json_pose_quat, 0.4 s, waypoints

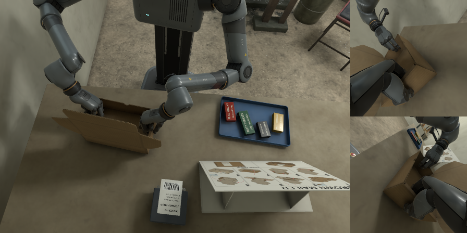R 528 -208 42, 33 -5 -94, 6 100 -3, 4, tips 16 38 121, 25 58 123, 6 59 123, -14 43 55. L 534 39 41, 33 4 -94, -5 100 2, 4, tips 15 -33 122, 24 -53 123, 6 -54 122, -14 -43 56. Base. Camera 869 169 921, -43 -5 -90, -21 98 5
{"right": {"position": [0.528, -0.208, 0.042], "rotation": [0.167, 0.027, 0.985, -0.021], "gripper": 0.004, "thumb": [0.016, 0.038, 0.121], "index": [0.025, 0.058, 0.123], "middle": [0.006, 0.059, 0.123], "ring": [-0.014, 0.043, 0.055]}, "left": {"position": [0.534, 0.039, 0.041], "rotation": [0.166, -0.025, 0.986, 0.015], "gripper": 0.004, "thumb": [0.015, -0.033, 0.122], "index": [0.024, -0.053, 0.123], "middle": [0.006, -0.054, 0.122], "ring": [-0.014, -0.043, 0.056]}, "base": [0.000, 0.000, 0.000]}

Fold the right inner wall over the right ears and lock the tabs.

{"right": {"position": [0.528, -0.210, 0.040], "rotation": [0.155, 0.031, 0.987, -0.021], "gripper": 0.005, "thumb": [0.016, 0.036, 0.121], "index": [0.025, 0.059, 0.123], "middle": [0.006, 0.060, 0.123]}, "left": {"position": [0.535, 0.039, 0.038], "rotation": [0.158, -0.024, 0.987, 0.017], "gripper": 0.005, "thumb": [0.014, -0.032, 0.122], "index": [0.024, -0.054, 0.123], "middle": [0.006, -0.055, 0.122], "ring": [-0.013, -0.043, 0.056]}, "base": [0.000, 0.000, 0.001]}
